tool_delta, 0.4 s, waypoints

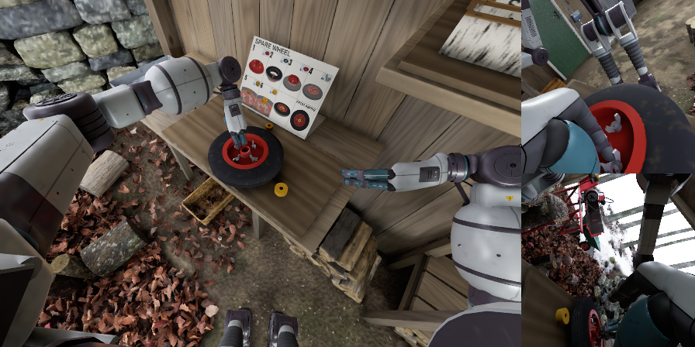R 293 476 315, -46 69 56, -89 -30 -35, 119, tips 21 -14 152, 30 128 154, 6 130 154. L -92 601 553, 2 100 1, -37 -1 93, 0, tips 21 -44 153, 24 -71 155, 9 -54 93. Base. Head 5 56. Camera 1527, 0 83 56, 100 0 0

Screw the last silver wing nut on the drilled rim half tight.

R500500500501500498500t500500500i500502499m500499500 L500500480498502436500t500499501i499499500m500500501 B500500500 E499500
